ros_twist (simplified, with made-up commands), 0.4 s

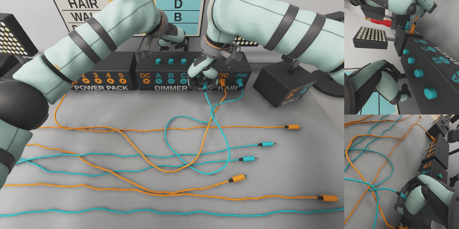R 579 -96 880, -7 -42 -90, 25 87 -43, 0, tips 14 30 89, 16 48 91, 6 37 53. L 734 2 915, 55 15 -82, -25 97 0, 8, tips 15 -24 90, 15 -54 92, 6 -36 62. Base. Head 0 34. Camera 246 -1 1203, 61 0 -79, 0 -100 0

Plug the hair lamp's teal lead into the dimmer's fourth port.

right_twist: {linear: {x: 0.049, y: 0.110, z: 0.003}, angular: {x: -0.11, y: 0.14, z: 0.58}}
right_gripper: {position: 0.000}
right_thumb: {thumb_x: 0.000, thumb_y: 0.000, thumb_z: 0.000}
right_index: {index_x: 0.000, index_y: 0.000, index_z: 0.000}
right_middle: {middle_x: 0.000, middle_y: 0.000, middle_z: 0.000}
left_twist: {linear: {x: 0.017, y: 0.002, z: 0.000}, angular: {x: 0.00, y: 0.00, z: 0.00}}
left_gripper: {position: 0.008}
left_thumb: {thumb_x: 0.000, thumb_y: 0.000, thumb_z: 0.000}
left_index: {index_x: 0.000, index_y: 0.000, index_z: 0.000}
left_middle: {middle_x: 0.000, middle_y: 0.000, middle_z: 0.000}
cmd_vel: {linear: {x: 0.000, y: 0.000}, angular: {z: 0.000}}
head: {pan: 0.00, tilt: 0.00}
